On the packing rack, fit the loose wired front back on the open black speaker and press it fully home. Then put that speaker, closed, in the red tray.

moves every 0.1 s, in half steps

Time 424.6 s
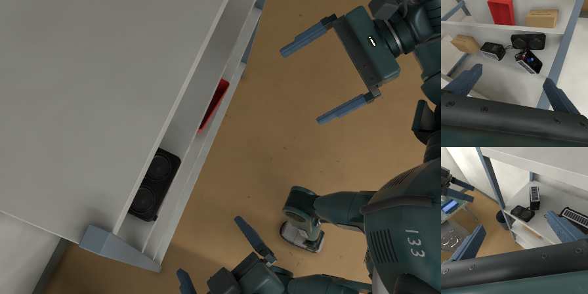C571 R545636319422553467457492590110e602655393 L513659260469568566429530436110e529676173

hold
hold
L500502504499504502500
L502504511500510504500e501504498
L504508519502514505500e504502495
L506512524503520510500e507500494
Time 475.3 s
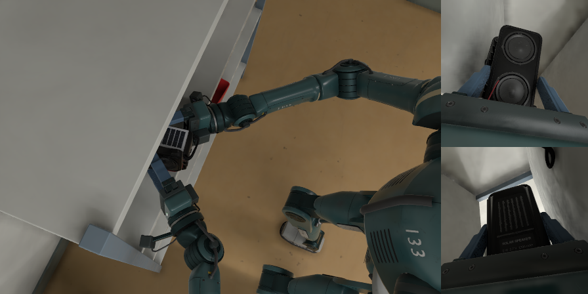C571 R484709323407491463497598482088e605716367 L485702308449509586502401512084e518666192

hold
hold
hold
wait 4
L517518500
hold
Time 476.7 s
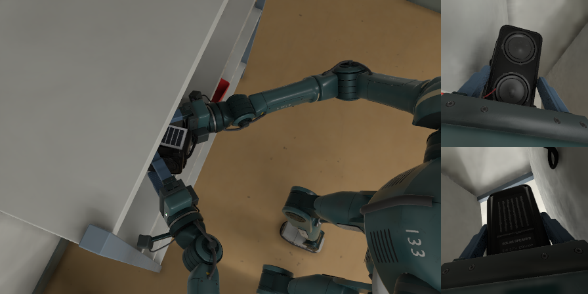C571 R483708324407490464497598481088e604716367 L485703307452516586504402520084e517660192

L504512500484518502500
L503512503487524499500
L502512505491528495500
L504514506494530493500
L505516504494532493500
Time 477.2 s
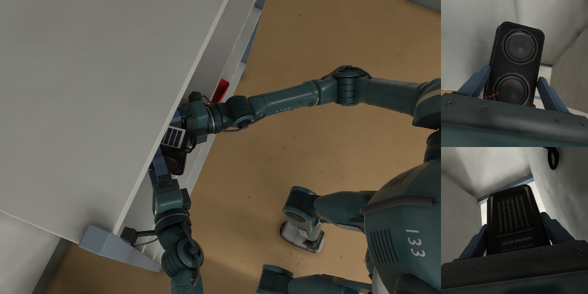C571 R482708324406491466497598481088e604718364 L487703309473524593508404527084e519666189

L502514501493528495500
L501514498494520498500e513562501
L501514498494512498500e508536501
L501514496
L501512496495502502500
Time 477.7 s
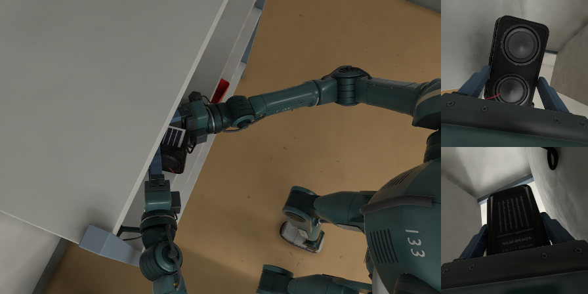C571 R482708324406491466498598481088e604718364 L486703309488526596508404527084e521679188

hold
L501514496497502501500
L501514496502502501500
L501514496507502498500
L500514496514502497500
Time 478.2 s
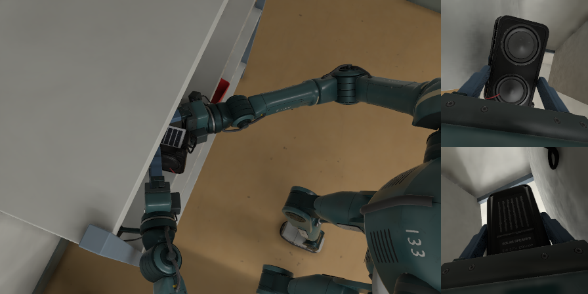C571 R482708323406491466497598481088e604718365 L486703309489523597508403524084e523684188

L500514496516500498500e529570503
L499514497509500499500e521550506
L497512503e507522509
L496514509495500502500e498506512
L495516509492500503500e496498511
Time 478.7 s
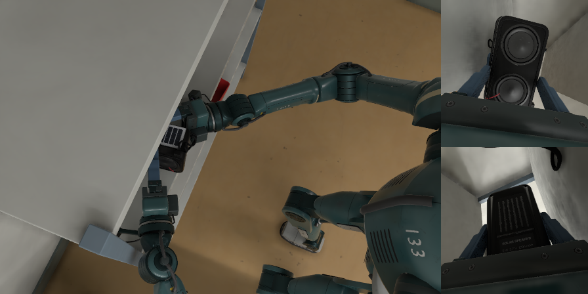C571 R482708324407491466497598482088e604717366 L486704309490514599505401515084e527694190

L495518507490500505500e493492508
L497522503487500506500
L500528500486500508500
L501530498486500508500
L500532496486500508500
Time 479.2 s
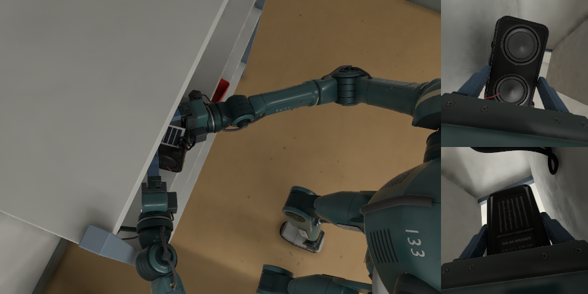C571 R482709325406491467497598482088e604718364 L485705310490520598507402520084e525690190

L500530496486500508500
hold
L499530497489502506500
hold
hold
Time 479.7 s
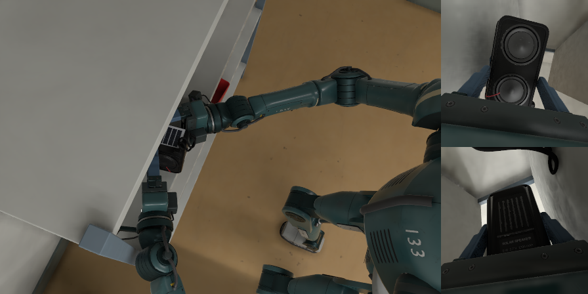C571 R482709324406491467496599483088e604719363 L485705310490522597508403523084e524689190

hold
hold
hold
hold
hold
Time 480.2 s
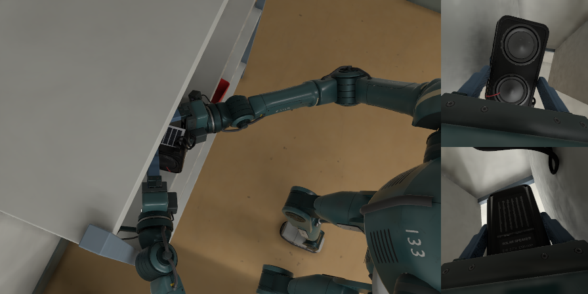C571 R482709324406491467496599483088e604718364 L485705310490522597509403523084e524689190

L499532497490500505500
hold
hold
hold
hold
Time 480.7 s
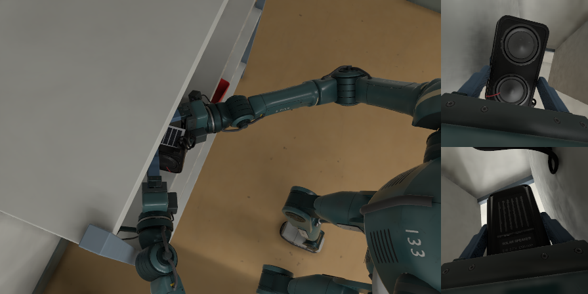C571 R482709324406491467497599483088e604718364 L485705310490522597508403523084e524689190

hold
hold
hold
hold
hold
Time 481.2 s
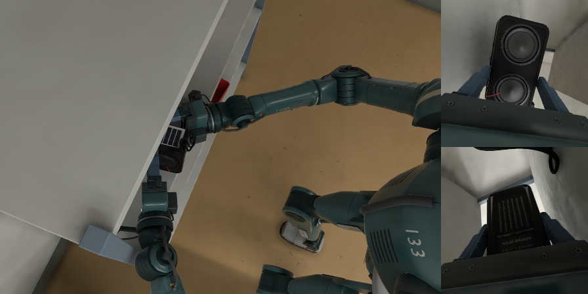C571 R482709324406491467497599483088e604718364 L485705310490522597508403523084e524689190

hold
hold
hold
hold
hold
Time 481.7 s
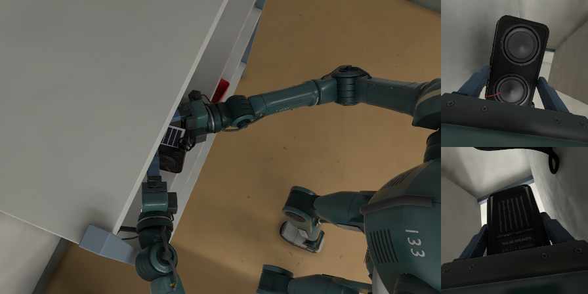C571 R482709324406491467497599483088e604718364 L485705310490522597508403523084e524689190

hold
hold
hold
hold
hold
hold
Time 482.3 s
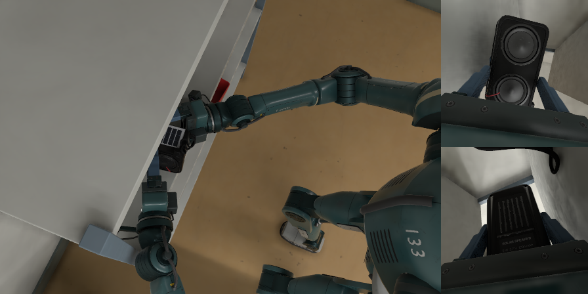C571 R482709324406491467497599483088e604718364 L485705310490522597508403523084e524689190

hold
hold
hold
hold
hold
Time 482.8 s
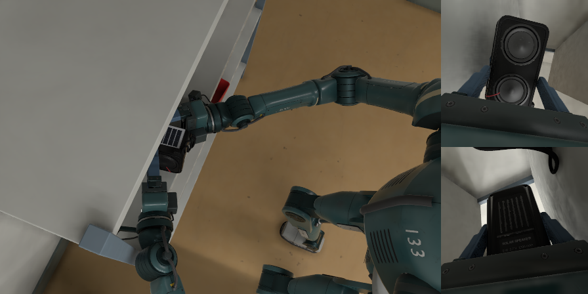C571 R482709324406491467497599483088e604718364 L485705310490522597508403523084e524689190

hold
hold
hold
hold
hold
